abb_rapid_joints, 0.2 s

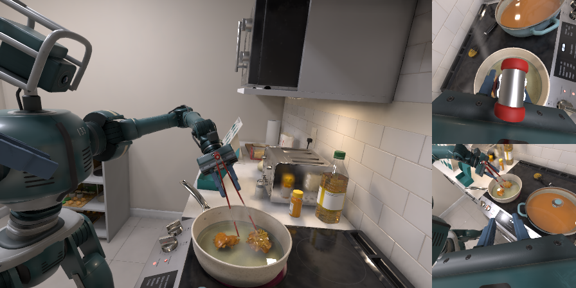R joints 141 74 -107 110 -42 68 -28, 401 -214 369, 31 73 -61, 92 -38 1, 36. L joints 112 61 -105 114 -96 43 -16, 535 175 201, 60 -44 -67, -80 -38 -47, 35. Torso joints 424. Base. Camera 691 -378 470, -34 91 -24, 93 36 6
T_ROB_R: MoveAbsJ [141.5,73.9,-107.3,109.9,-41.5,68.3,-27.5], vmax, fine, tool0;
T_ROB_R: g_MoveTo 35.6;
T_ROB_L: MoveAbsJ [111.6,60.7,-105.4,114.0,-96.2,43.5,-15.7], vmax, fine, tool0;
T_ROB_L: g_MoveTo 35.3;
Set_torso [424.3];
Set_base [0.0,0.0,0.0];

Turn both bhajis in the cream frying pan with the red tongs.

T_ROB_L: MoveAbsJ [108.5,60.6,-106.6,113.8,-100.6,40.4,-17.4], vmax, fine, tool0;
T_ROB_L: g_MoveTo 34.1;
Set_base [0.0,0.1,0.0];
